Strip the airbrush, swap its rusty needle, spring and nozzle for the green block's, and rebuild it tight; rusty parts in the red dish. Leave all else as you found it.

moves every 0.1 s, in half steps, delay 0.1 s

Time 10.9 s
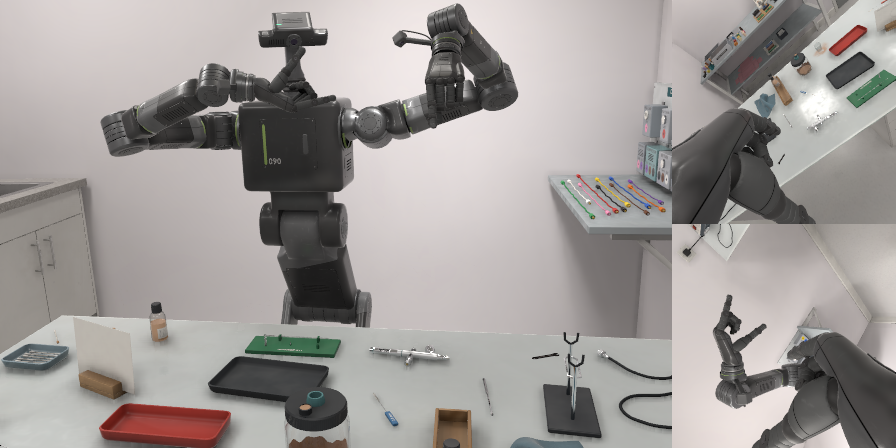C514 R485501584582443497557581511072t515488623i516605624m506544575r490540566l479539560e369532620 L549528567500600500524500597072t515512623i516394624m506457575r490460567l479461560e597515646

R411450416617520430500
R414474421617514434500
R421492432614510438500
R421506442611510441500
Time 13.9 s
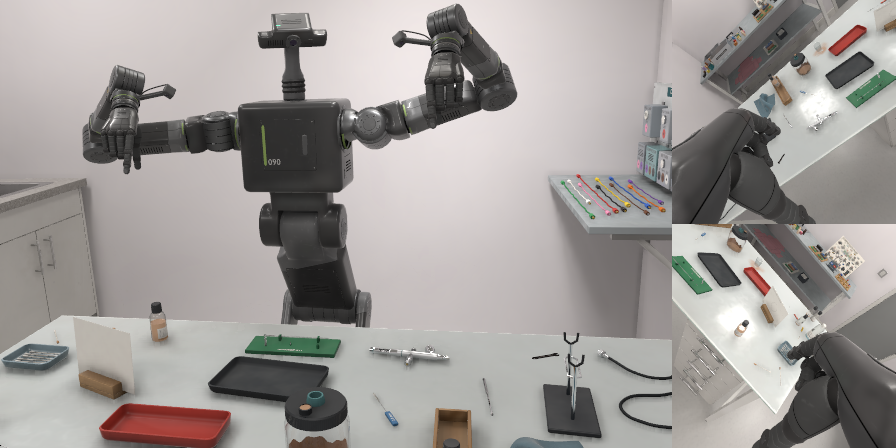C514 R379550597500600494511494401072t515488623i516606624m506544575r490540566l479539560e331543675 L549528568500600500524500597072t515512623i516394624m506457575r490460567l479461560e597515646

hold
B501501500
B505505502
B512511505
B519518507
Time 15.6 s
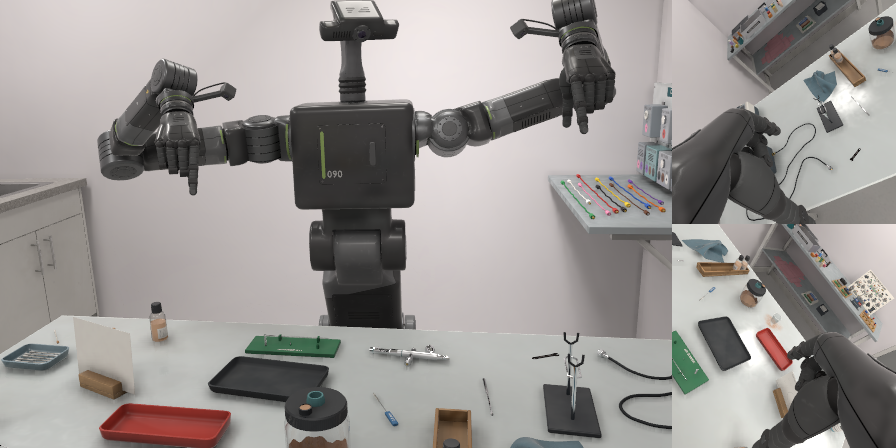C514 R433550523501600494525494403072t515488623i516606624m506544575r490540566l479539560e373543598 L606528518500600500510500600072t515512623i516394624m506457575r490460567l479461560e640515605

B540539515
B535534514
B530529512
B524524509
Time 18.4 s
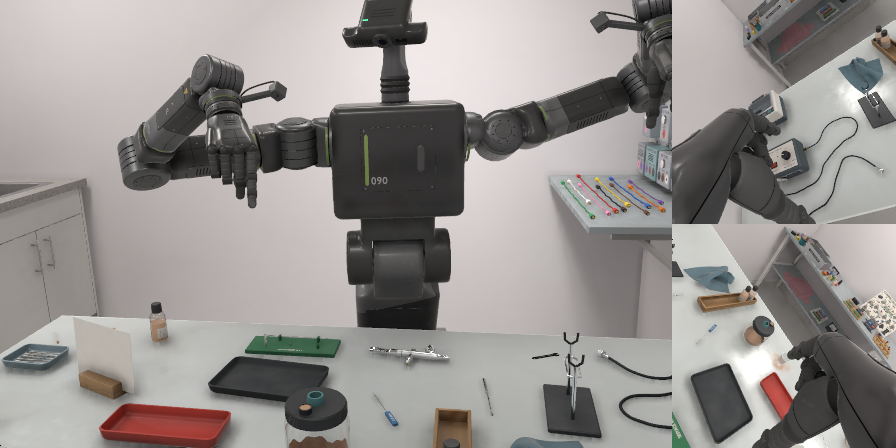C514 R460550494502600494531494405072t515488623i516606624m506544575r490540566l479539560e398543561 L632528500500600500504500600072t515512623i516394624m506457575r490460567l479461560e664515587

hold
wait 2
R500510500t500505501i500495501 L487498499495506504500t500495501i500505501
R503522501t500511501i500490501 L471500500491512510500t500489501i500510501
R504538505t500512501i500489501 L445502500485522520500t500488501i500511501
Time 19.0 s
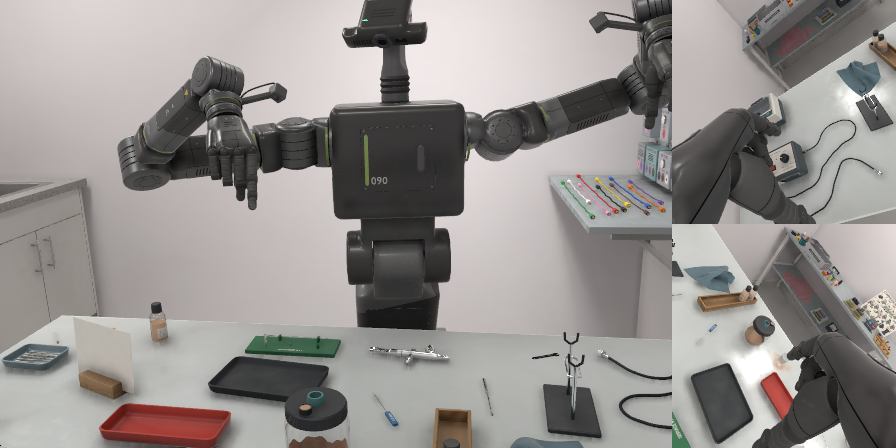C514 R460551494502600494531494405067t515491624i516602625m506544575r490540566l479539560e397543561 L630528500498600498506503600067t515509624i516398625m506457575r490460567l479461560e664516587

R506548504t500511500i499487496 L423504499478530529500t500489500i500513496
R506544504t500510494i499487488 L410506499473536534500t500490494i499513488
R503532503t500512487i501486483 L405510498472538535500t500488487i500514483
R500516500t500511484i501490487 L401516498472538535500t501489484i501510487
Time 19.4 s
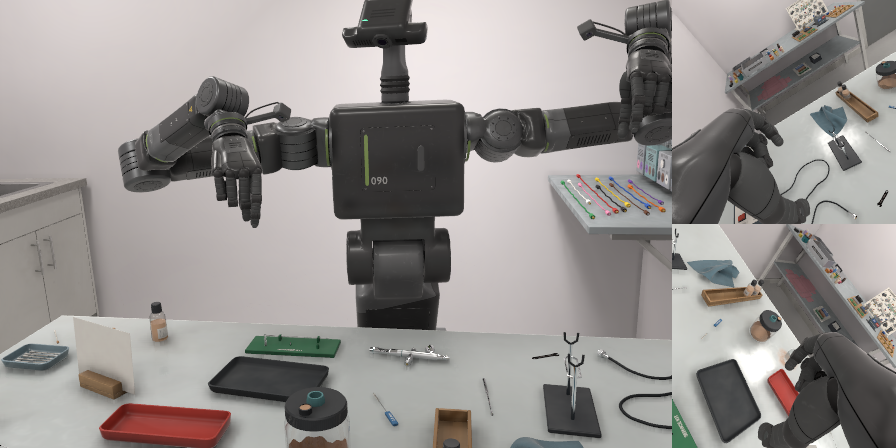C514 R461560495502600494531494405042t515506622i515583617m506544575r490540566l479539560e396545565 L614529499476596484525522594042t515494622i515417617m506457575r490460567l479461560e667532582

R499506498t501509488i502490494 L401520498473536534500t501491488i502510494
Rt501511493i501490498 L401524498476534530500t501489493i501510498
Rt501510497i501495499 L405530498478532525500t501490497i501505499
Rt500505499i500495500 L408534499481528522500t500495499i500505500e473572475
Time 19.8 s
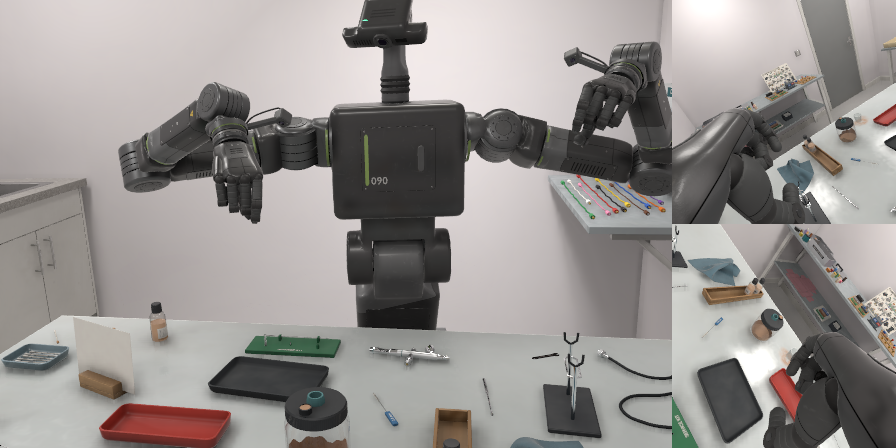C514 R461561495502600494531494405022t516520607i517570608m506543575r490540566l479539560e396545566 L592533499451584477540545579022t517480607i517430608m506457575r490460567l479461560e664557570

Rt500501500 L408540499484524518500i500503500e472562477
Ri500497500 L409544501489520514500e472554475
Rt500502500 L410550500491516509500t500498500e467550471
Rt501504500 L414556499495512504500t501496500i500501500
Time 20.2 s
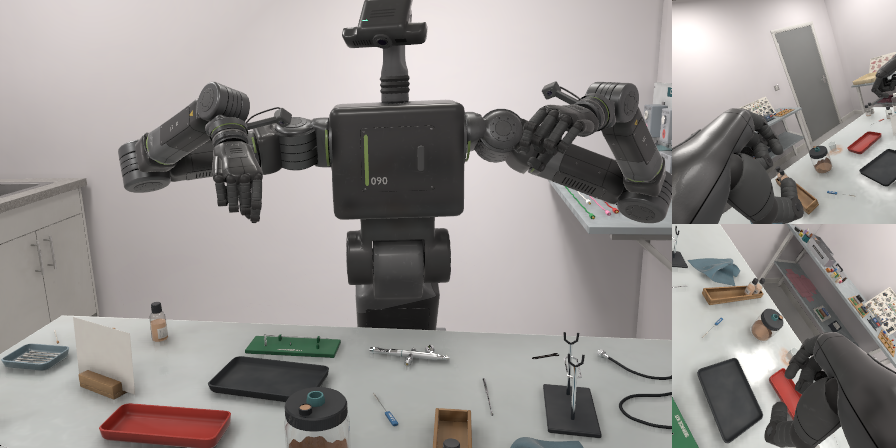C514 R461561495502600494531494405017t517523607i517567608m506543575r490540566l479539560e396545566 L573542499438575478547558567017t517477607i517433608m506457575r490460567l479461560e658571565

Rt501503499i501496499m500500499r500500499l500500499 L414560499500508500500t501497499i501504499m500500499r500499499l500500499
Rt501501500i500499500r500501500 L419564499505504496500t500499500i500501500m501500500
Rt500502499i500498499 L421572500508500492500t500498499i500503499
Rt500501500i500502500m500500501 L423580499510494489500t500499500i500499500
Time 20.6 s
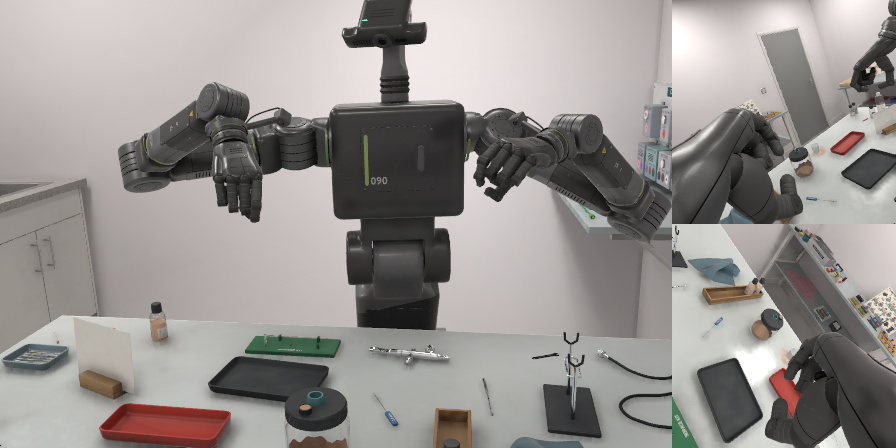C514 R461561495502600494531494405013t517526606i518565607m506543574r490540566l479539559e396545566 L555555499437576482551557565013t517473606i518435607m506457574r490459566l479461559e651579557

Rl500500501 L426584500515490485500l500500501e438548453
Ri500501501 L429588499520488480500e428550451
Rr500499500 L431594498523486477500
L436600498524482474500
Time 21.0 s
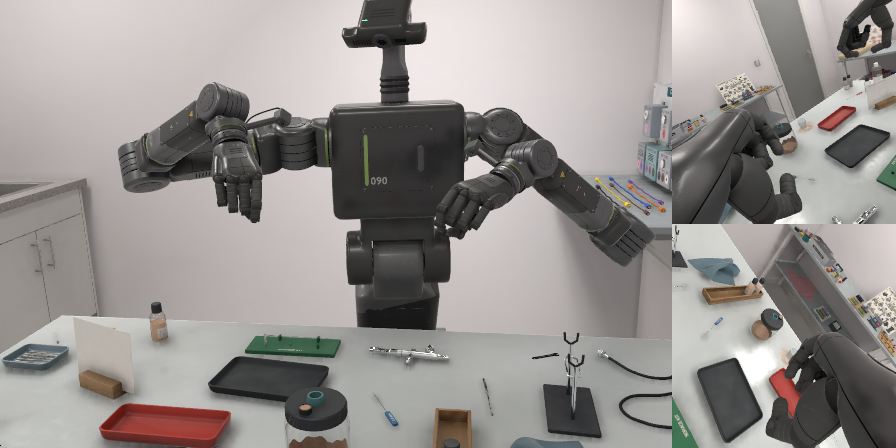C514 R461561495502600494531494405012t517528606i518567608m506543575r490541566l479539560e396545566 L540574499448585488552542574012t517472606i518434607m507457574r490459566l479461560e639588548

L440606498525478473500
L447612499529478472500
L454616501529478472500
L465606500524480476500
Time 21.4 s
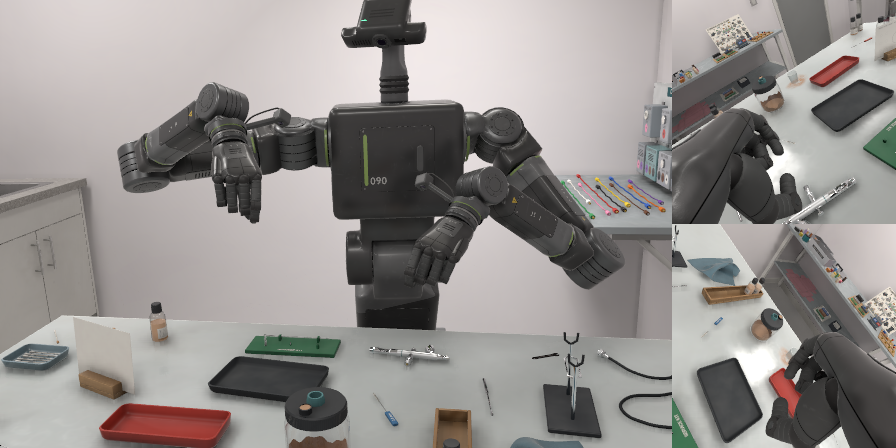C514 R461561495502600494531494405012t517528606i518567608m506543575r490540566l479539560e396545566 L528597499466594500546517587012t517472606i518434607m507457574r490459566l479461560e622597541

L476592500520484480500
L489568500512490488500
L498548501
L503528501501498497500
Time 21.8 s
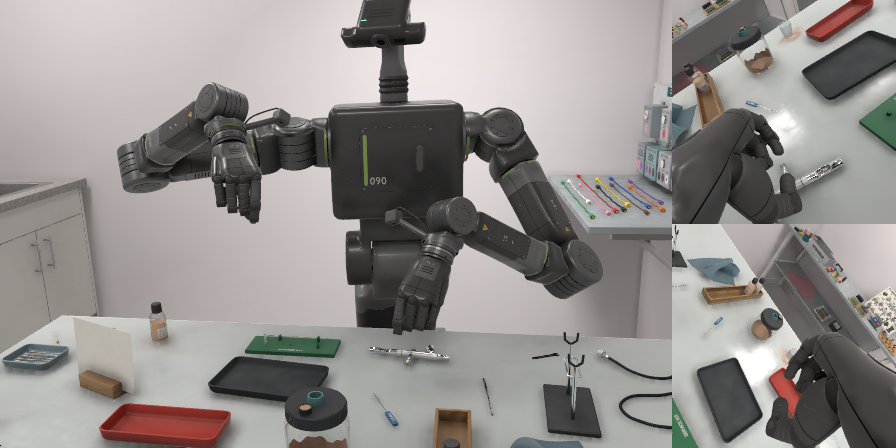C514 R461561495502600494531494405012t517528606i518567608m506543575r490540566l479539560e396545566 L523615499477597509538500593012t517472606i518434607m507457574r490459566l479461560e612602541

L503514501
hold
L502500499
hold
hold
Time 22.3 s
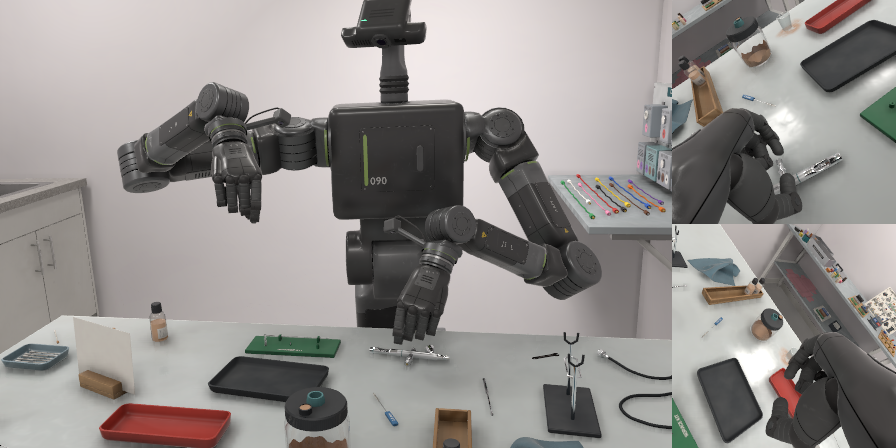C514 R461561495502600494531494405012t517528606i518567608m506543575r490540566l479539560e396545566 L523618499478597509538500593012t517472606i518434607m507457574r490459566l479461560e611604543

hold
hold
hold
R504496500 L503496501
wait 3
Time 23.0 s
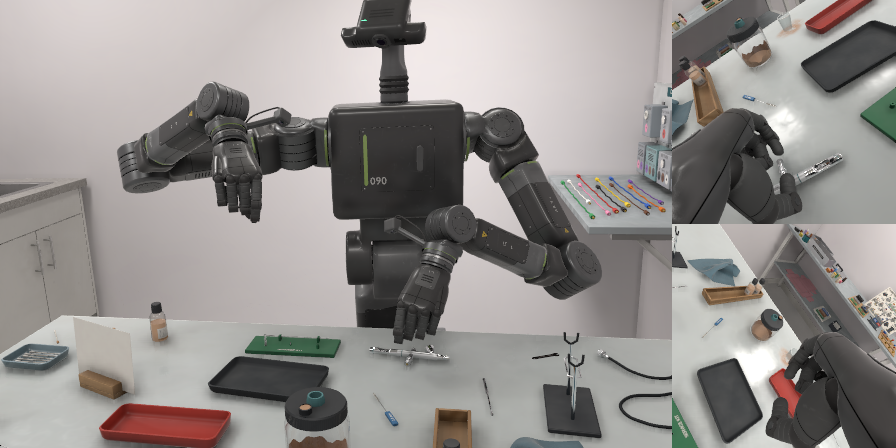C514 R461561495502600494531494405012t517528606i518567608m506543575r490540566l479539560e396545565 L524618499478597509538500593012t517472606i518434607m507457574r490459566l479461560e612603543

L503506501
L505514502501498502500
L505528502501496502500
L505536502
L503536503498498501500
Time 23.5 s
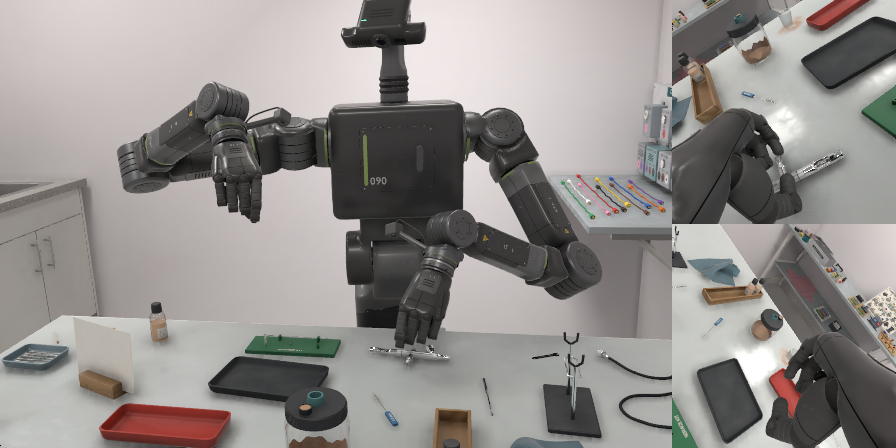C514 R461561495502600494531494405012t517528606i518567608m506543575r490540566l479539560e396545565 L524621499477597509536500593012t517472606i518434607m507457574r490459566l479461560e612604545

L503532501498498501500
L501526502
L500522500
R503498501 L500516500
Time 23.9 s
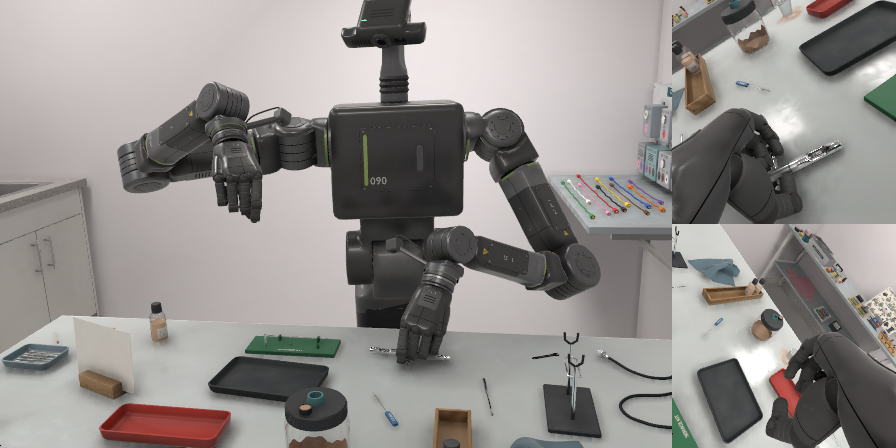C514 R461561495502600494531494405012t517528606i518567608m506543575r490540566l479539560e396545565 L524628499477597508535500594012t518472606i518434607m507457574r490459566l479461560e613606548

L503516501
L503518501t499501502i499499501
Lt499502503
hold
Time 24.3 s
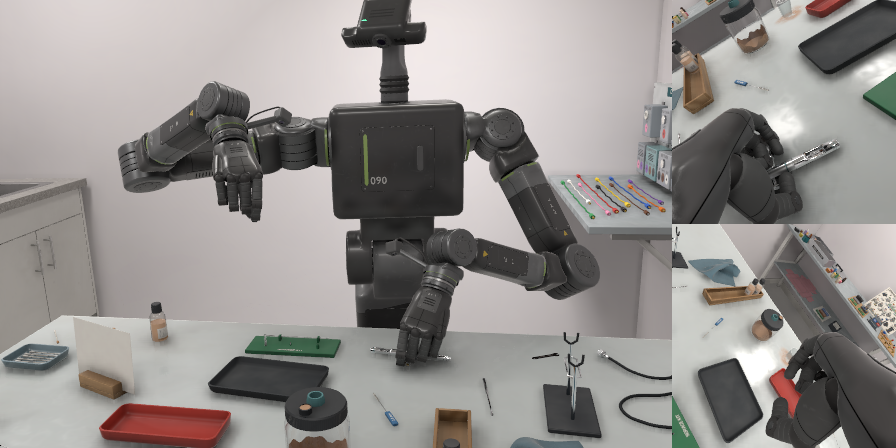C514 R461561495502600494531494405012t517528606i518567608m506543575r490540566l479539560e396545566 L524628499476597508535501594011t518471604i517434607m507457574r490459566l479461560e613607549

Li499499502
Lt499503504
hold
Lt499503504
L503514501t499503504i499498502
L503504501t499503505
L503500503
L504500505500502500500t498504503
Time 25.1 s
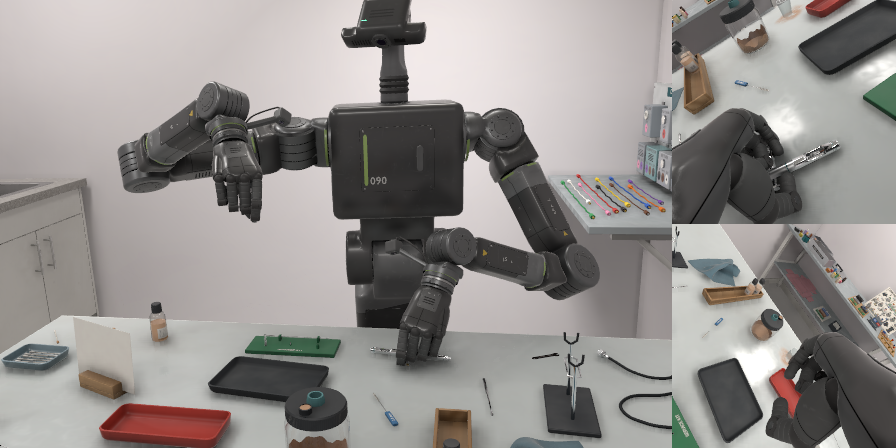C514 R461561495502600494531494405012t517528606i518567608m506543575r490540566l479539560e396545566 L524628499477597508535500594011t518472607i517433608m507457574r490459566l479461560e613607548

L505502506t499504502
Lt499504502i500501499
hold
Lt499504501
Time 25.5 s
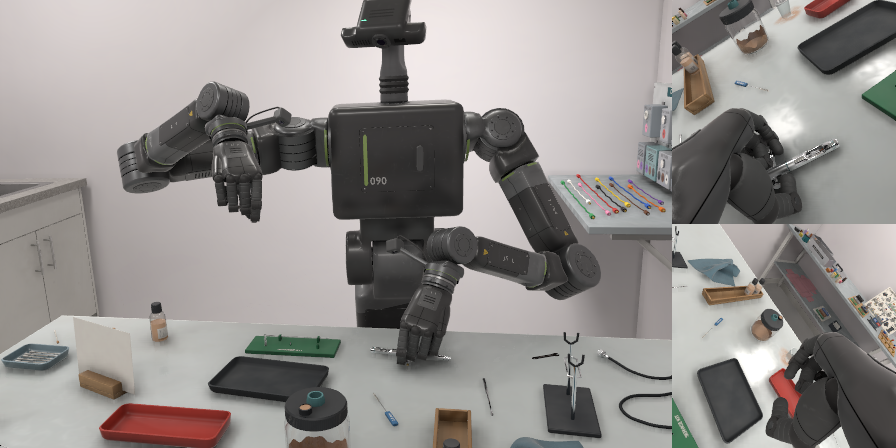C514 R461561495502600494531494405012t517528606i518567608m506543575r490540566l479539560e396545565 L524628500477597508536501593012t517472608i517433609m507457574r490459566l479461560e614606549

hold
hold
L502504504t499503500
L502506504502500499500
L502508504
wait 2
Lt501497501i501505500
L503504503t501497500
